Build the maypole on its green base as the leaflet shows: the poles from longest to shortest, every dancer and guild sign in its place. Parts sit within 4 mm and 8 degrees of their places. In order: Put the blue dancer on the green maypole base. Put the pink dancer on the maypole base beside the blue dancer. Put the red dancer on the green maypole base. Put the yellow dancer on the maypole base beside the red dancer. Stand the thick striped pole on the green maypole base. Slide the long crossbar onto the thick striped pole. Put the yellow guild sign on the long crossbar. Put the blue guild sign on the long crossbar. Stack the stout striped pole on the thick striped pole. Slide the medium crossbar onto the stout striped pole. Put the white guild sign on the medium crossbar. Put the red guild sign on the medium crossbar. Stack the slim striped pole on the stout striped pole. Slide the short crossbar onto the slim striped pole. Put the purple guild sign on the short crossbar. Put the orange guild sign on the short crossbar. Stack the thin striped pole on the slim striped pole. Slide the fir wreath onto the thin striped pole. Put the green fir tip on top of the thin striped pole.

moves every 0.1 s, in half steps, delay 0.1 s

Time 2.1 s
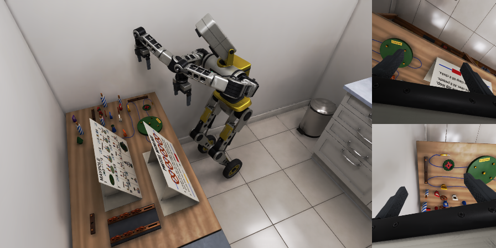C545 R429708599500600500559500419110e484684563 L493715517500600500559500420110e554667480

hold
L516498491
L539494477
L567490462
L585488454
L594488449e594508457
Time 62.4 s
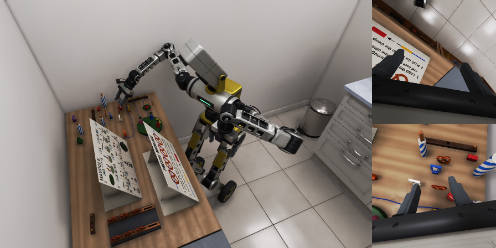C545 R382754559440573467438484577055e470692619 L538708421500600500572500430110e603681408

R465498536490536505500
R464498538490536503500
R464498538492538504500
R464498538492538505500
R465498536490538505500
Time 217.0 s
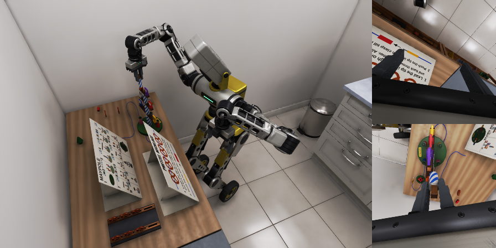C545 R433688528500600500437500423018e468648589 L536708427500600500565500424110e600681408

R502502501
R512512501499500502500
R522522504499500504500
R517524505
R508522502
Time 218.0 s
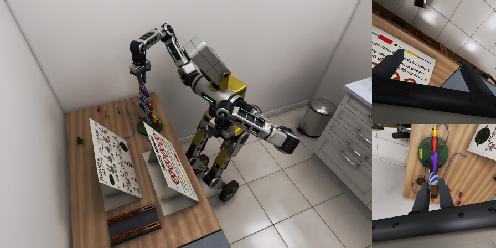C545 R437695529499600500437499423018e469650593 L536708427500600500565500424110e600681408

hold
hold
R500508500
R500514500
R500512500
R500508500500500500515
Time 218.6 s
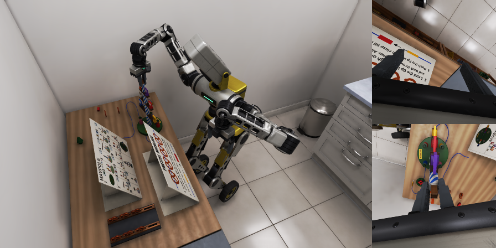C545 R437697529499600500437499423018e468650594 L536708427500600500565500424110e600681408

hold
hold
hold
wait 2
R500474500
R499448502500502500500
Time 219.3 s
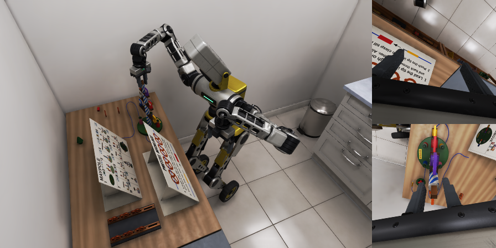C545 R437697529499600500437499423033e468651594 L536708427500600500565500424110e600681408

R490442514500508500500
R474458528500514500500
R454500547500524500500
R442542561500532500500
R438564568500536500500
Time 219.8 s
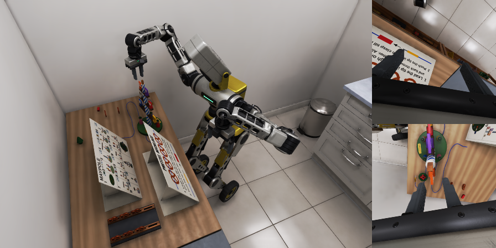C545 R428691538499600500424499435033e468652596 L536708427500600500565500424110e600681408

R440568566500536500500
R447574564500536500500
R456582562500538500540
R469590558502538501540e500540537
R483594555502538501537e506538537
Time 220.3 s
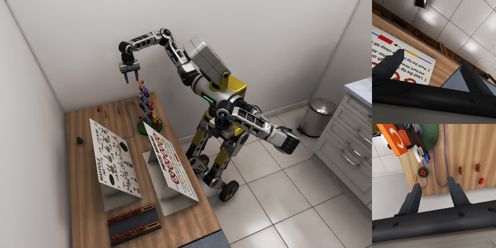C545 R416710553500600499408499461066e465662605 L536708427500600500565500424110e600681408

R495598548500538500500e511536536
R505600543500538500500
R516602540500538500500
R523604536500536500500
R526604532500534500500
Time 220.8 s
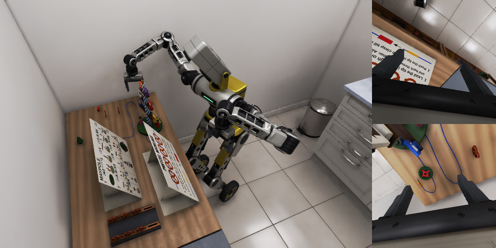C545 R417740566500600499400500499088e469671615 L536708427500600500565500424110e600681408

R526604532502534501500
R528604533500534500500
R528600533500534500500
R524586527500530500500
R517566521500522500500
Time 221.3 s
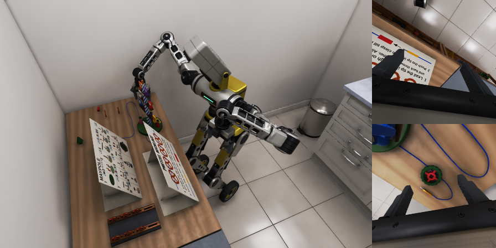C545 R424764574500600500404500527088e470672616 L536708427500600500565500424110e600681408

R509536511500512500500
R505512504
hold
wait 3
R498500499
hold
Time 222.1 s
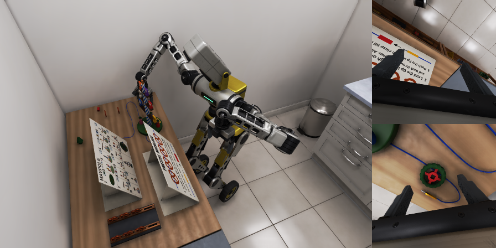C545 R426771576500600500406500534088e468673616 L536708427500600500565500424110e600681408

R498500499
hold
hold
hold
R504516501
R508534500
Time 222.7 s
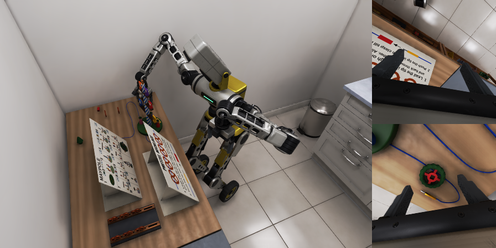C545 R425771576500600500406500534088e468673616 L536708427500600500565500424110e600681408

R506546500
R502546501
R500536500
R500526500
R500514500
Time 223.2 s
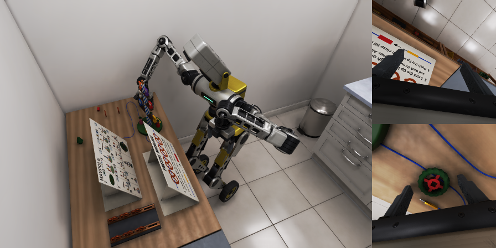C545 R426781576500600500406500534088e464679615 L536708427500600500565500424110e600681408

hold
hold
R500500500500500500460
R500500500500500500460
R500500500500500500460
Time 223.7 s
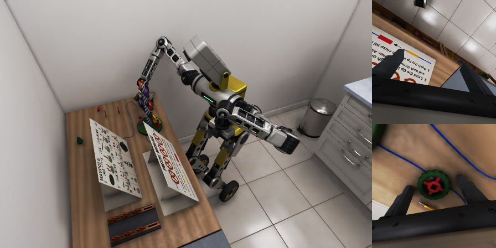C545 R426783576500600500406500534070e463680615 L536708427500600500565500424110e600681408

R500500500500500500460
R500500500500500500490
R500500500500500500490
R500500500500500500490
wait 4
R500476500
R500448500
R501420498
R504406493
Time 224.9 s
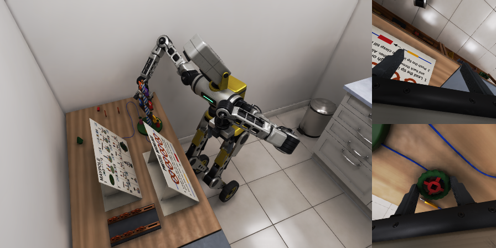C545 R426778576499600500406500534060e466676615 L536708427500600500565500424110e600681408

R506398487
R507398483501498498500
R507398481
R508398479500498500500
R508396479500498500500
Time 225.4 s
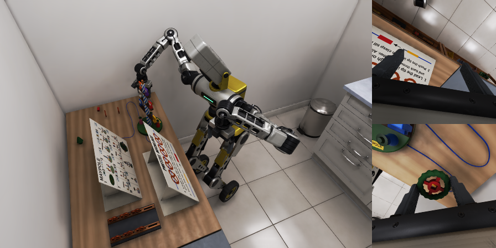C545 R428751572500600500406500534060e477666615 L536708427500600500565500424110e600681408

R508396477
R509398475501498498500
R509400474e510488494
R511402468500498500500e499494496
R513404460498498499500
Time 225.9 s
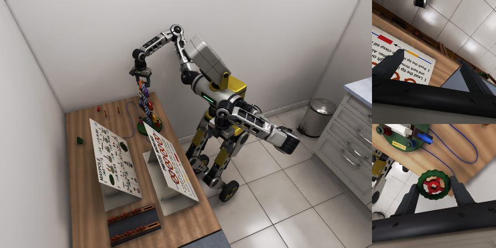C545 R431721565500600500405500532060e483660614 L536708427500600500565500424110e600681408

R516410450e485482479
R519414445500498500500e480480474
R521420437e483472464
R525424432500498500500e480470459
R526428428e482468453
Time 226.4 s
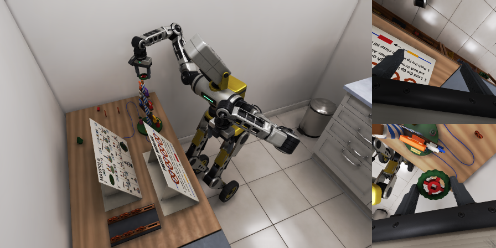C545 R436697551499600501404499530060e479653606 L536708427500600500565500424110e600681408

R526432428498498499500e480470451
R523444438e481478455
R517458453498498499500e478488467
R509478474e484496481
hold
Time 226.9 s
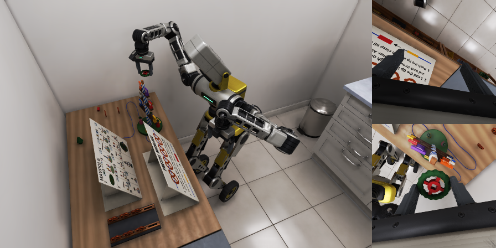C545 R442683536499600500404499528060e476648597 L536708427500600500565500424110e600681408

R500500500
hold
R497502497
R484508483
R472514467e472498474
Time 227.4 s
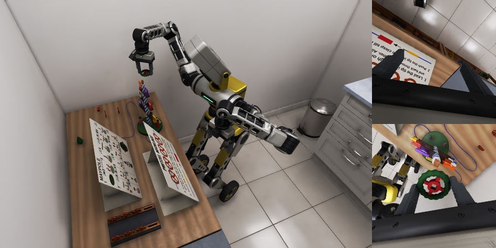C545 R442682535499600500404500528060e475648596 L536708427500600500565500424110e600681408

R474522468500498500500e462508479
R481526478e471512492
R492522492
R497514497
R500512500
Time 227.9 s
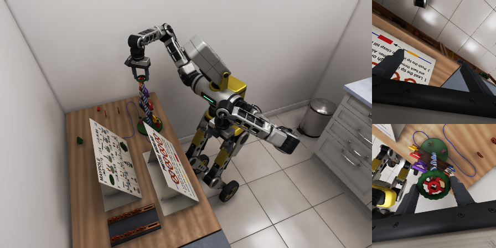C545 R437687529500600500404500527060e468649592 L536708427500600500565500424110e600681408

R500510500
R500506500
hold
hold
hold
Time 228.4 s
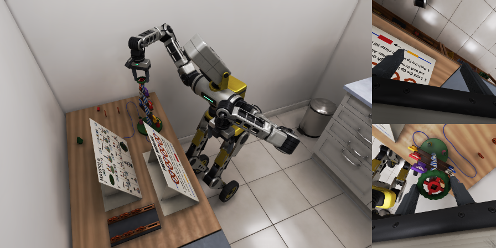C545 R437689529500600500404500527060e468650592 L536708427500600500565500424110e600681408

hold
hold
R502500501
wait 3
R500510500
R500518500
R500522500
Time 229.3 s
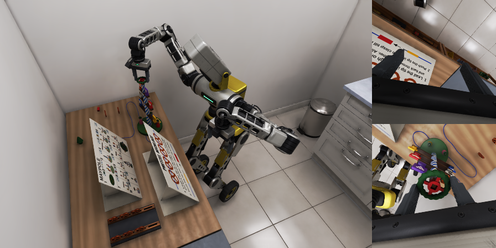C545 R437690529500600500404500527060e468650593 L536708427500600500565500424110e600681408

R500520500
R500514500
R500506500500500500515
R500502500
hold
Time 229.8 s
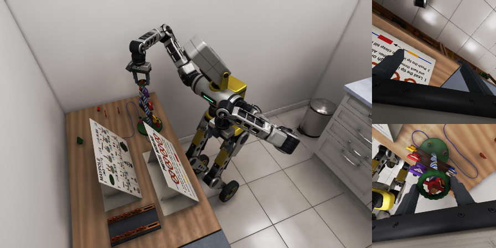C545 R437694529499600500404500527075e467651593 L536708427500600500565500424110e600681408

hold
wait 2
R500484500
R500466500
R502450501
R500444500
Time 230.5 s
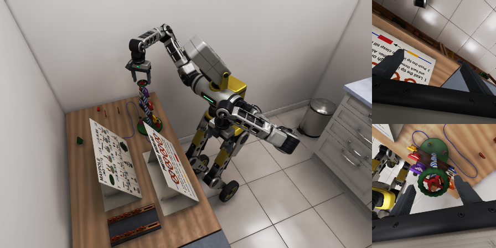C545 R437690529500600500404500527075e468649592 L536708427500600500565500424110e600681408

R500448500
R500460500
R500478500
hold
R500500500
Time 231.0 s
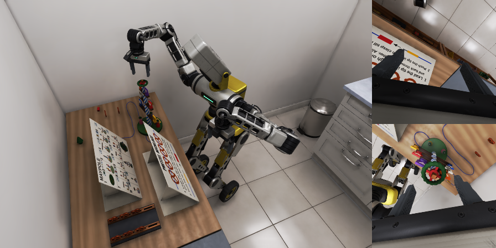C545 R437679529500600500404500527075e470647589 L536708427500600500565500424110e600681408

hold
hold
B500500504
B500500512
B500500521
B500500530
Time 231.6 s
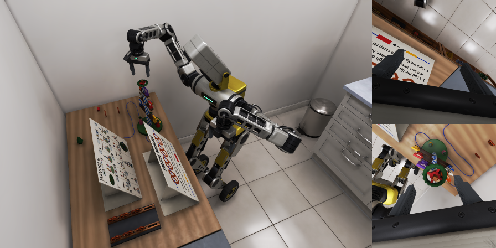C545 R437679526500600500403500525075e469647588 L538708427500600500567500426110e602681408

R501500498 B500500538
L502500501 B500500545
B500500552
B500500559
B500500565
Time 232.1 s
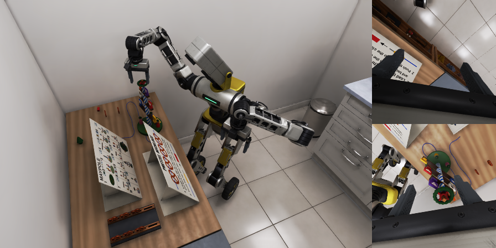C545 R438679508500600500400500509075e461647575 L554708426500600500578500438110e618681417

L501500498 B500500571
R501500498 B500500575
B500500578
L502500501 B500500581
B500500583
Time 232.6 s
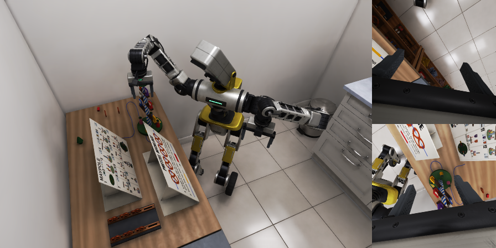C545 R447679477500600500402500482075e451646549 L581708430500600500592500461110e645681439

B500500584
B500500584
B500500583
B500500581
B500500578
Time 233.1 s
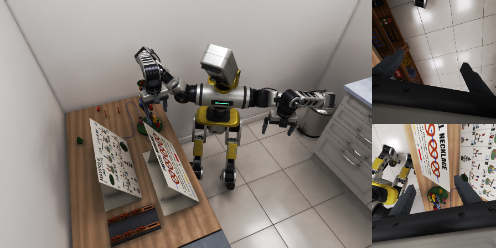C545 R467679448500600500412500452075e448646517 L609708445500600500600500491110e667681472

B500500574
B500500570
B500500565
B500500559
L499500498 B500500552
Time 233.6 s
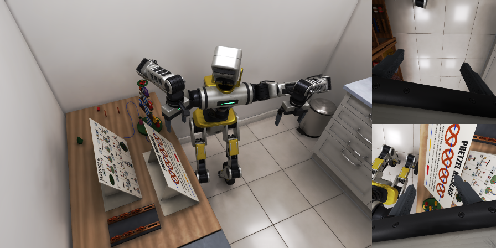C545 R490679429500600500428500431075e454646490 L628708463500600500598500518110e676681505

R498500500 B500500545
B500500537
L498500500 B500500529
B500500520
R498500500 B500500512
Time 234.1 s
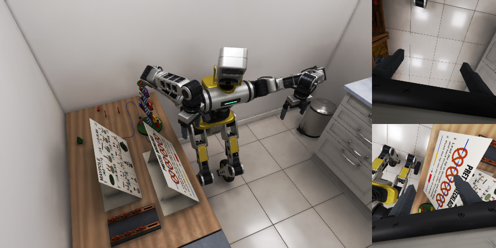C545 R505679421500600500439500421075e461647474 L636708475500600500595500532110e678681527

L500500498 B498500504
B490500500
B476500499
B462500500
B450500500
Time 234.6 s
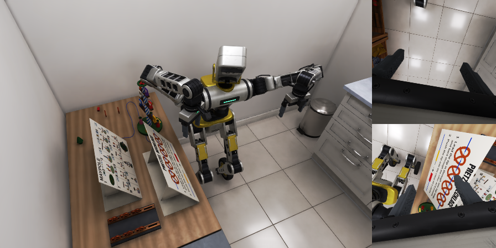C545 R503680426500600500439500421075e460647478 L634708480500600500595500533110e676681531

B443500500
B439500500
B438500500
B441500500
B448500500
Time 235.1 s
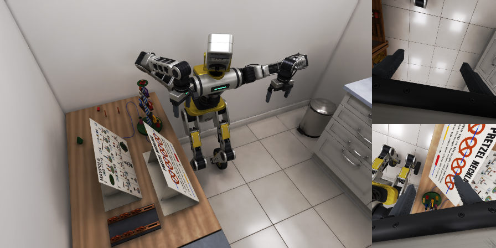C545 R493679456500600499439500421075e450647506 L624708511500600500595500533110e667681560

B458500500
B470500500
B484500500
B496500497
B501500487
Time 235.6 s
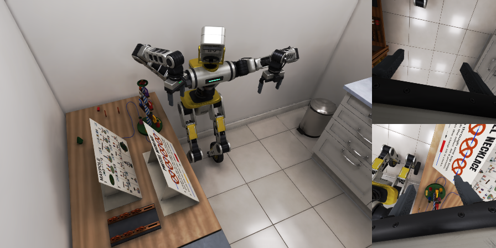C545 R487679473500600499439499421075e443647525 L619708527500600499595500533110e660681579

B501500473
R496498502 L498498500 B500500459
B499500447
R498500500 L498500498 B499500437
B499500430
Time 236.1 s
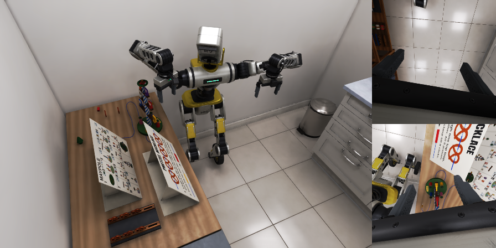C545 R471679481500600499427500432075e436647541 L609708513500600500599500517110e659681558

B500500426
B500500425
R500500500500502500500 B500500426
B500500430
L500500500 B500500438
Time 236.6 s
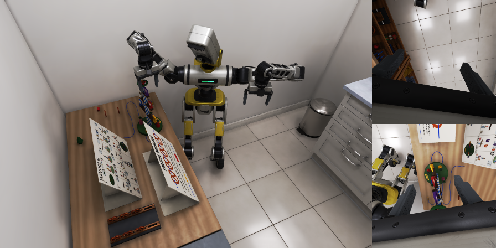C545 R447679502500600499411500455075e430647568 L589708495500600500599500490110e649681524

B500500448
B500500460
R502500499 B500500473
R502500499500498500500 L503500500 B500500487
R503500498 B507500493
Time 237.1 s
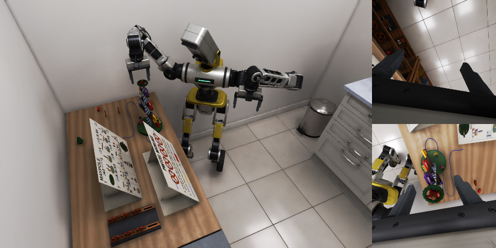C545 R438679513500600499406500467075e430647581 L578708488500600500597500477110e642681510

B520500489
B531499483
B531499482
B520500488
hold
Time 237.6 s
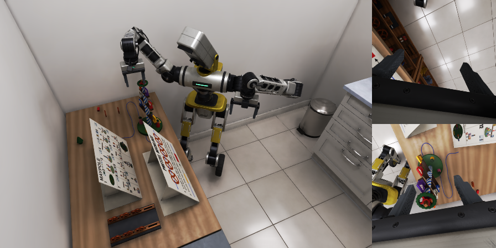C545 R432680505500600500404500471075e427647575 L570708473500600500596500472110e635681493

hold
hold
hold
hold
hold
R475512493493508501500
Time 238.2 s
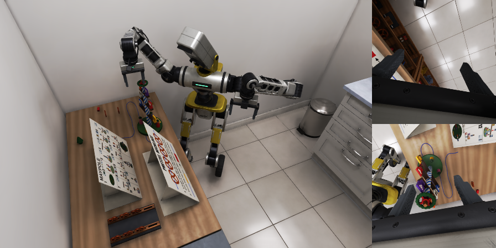C545 R432679506500600499404500471075e427647575 L571708474500600500596500472110e635681493

R446524484486516502500
R422534479481524503500
R408538475478528506500
R404540473476530506500
R401542473476530506500
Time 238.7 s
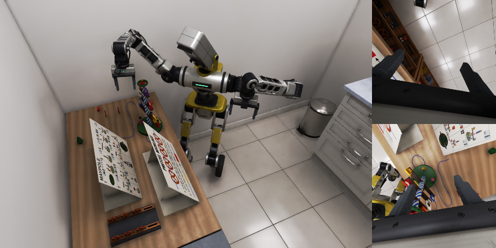C545 R417686502497599487401495487075e422652578 L571708474500600500596500472110e635681493

R401542473476530506500
R399544474476530506500
R401548479476530506500
R400554484477528504489
R404562492480524505500
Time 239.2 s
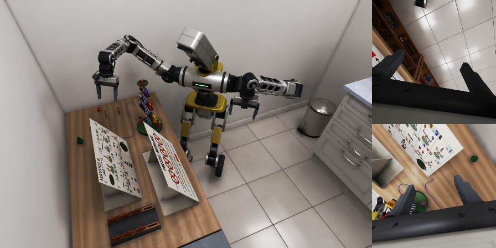C545 R391698495486594468402491516075e414662582 L571708474500600500596500472110e635681493

R408568499483520505500
R415574506487516504500
R419578511489514502500
R423582515491512502500
R427584520491512502500
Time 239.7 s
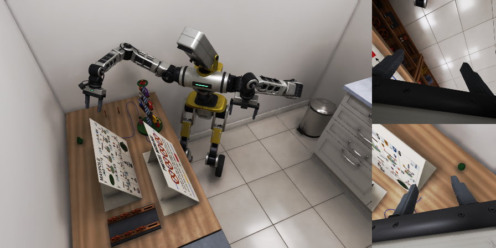C545 R365718496477587457407493535064e405679586 L571708474500600500596500472110e635681493

R428584521491510502500
R429584520491510502500
R434588519490514504500
R441592518487518504500
R451596517483520505500
